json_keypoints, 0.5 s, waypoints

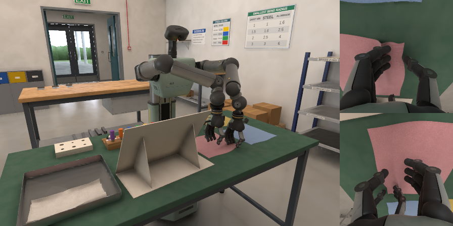R 608 -65 58, 0 1 -100, -100 -1 0, 36, tips 0 -28 145, 23 26 147, 0 26 146, -23 26 147. L 641 51 26, -4 0 -100, 100 -1 -4, 28, tips 0 25 145, 23 -21 147, 0 -20 146, -23 -21 147. Base. Camera 1381 -801 537, -82 48 -30, 51 86 0
{"right": {"points": [607.7, -65.4, 178.4, 635.9, -64.4, 58.4, 579.7, -64.7, 58.4], "thumb": [0.0, -27.6, 145.0], "index": [23.0, 26.0, 146.6], "middle": [0.0, 26.3, 146.4], "ring": [-23.0, 25.6, 146.6]}, "left": {"points": [645.4, 50.2, 145.6, 664.9, 50.4, 24.8, 617.2, 50.9, 26.5], "thumb": [0.0, 25.2, 145.2], "index": [23.0, -20.9, 146.6], "middle": [0.0, -20.2, 146.4], "ring": [-23.0, -20.8, 146.7]}, "base": [0.0, 0.0, 0.000]}

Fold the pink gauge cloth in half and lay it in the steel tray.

{"right": {"points": [606.8, -65.5, 179.0, 635.5, -64.5, 59.1, 579.0, -64.8, 58.9], "thumb": [0.0, -27.1, 144.5], "index": [23.0, 26.1, 146.7], "middle": [0.0, 25.7, 146.3]}, "left": {"points": [646.2, 51.0, 151.7, 668.1, 51.1, 31.2, 619.4, 51.7, 32.2], "thumb": [0.0, 23.9, 145.2], "index": [23.0, -21.5, 146.6], "middle": [0.0, -22.1, 146.4]}, "base": [-0.1, 0.1, 0.000]}
